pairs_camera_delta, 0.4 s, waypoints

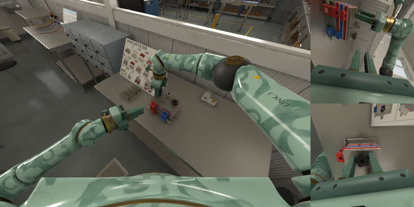R 22 -67 638, 0 61 79, 48 -69 54, 37. L -64 31 458, 81 -33 49, 9 -75 -66, 13. Base. Head 0 52. Camera 592, 0 -61 -79

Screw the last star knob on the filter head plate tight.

R: position x=+1 y=-1 z=-1 rotation rx=+0.0 ry=+33.2 rz=+42.6 grip=-10 | L: position x=+1 y=+0 z=+1 | base forward=+0 left=+0 turn_left=+0.0
